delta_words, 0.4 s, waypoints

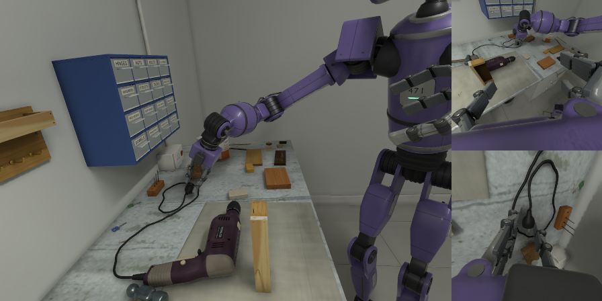R -164 406 798, -46 87 15, -82 -49 29, 34. L 311 133 443, -61 48 63, 56 -30 77, 128. Camera 1331, -4 35 94, 99 10 0

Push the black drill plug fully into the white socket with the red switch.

R left 2 down 15 away 2 ccw 2 L right 0
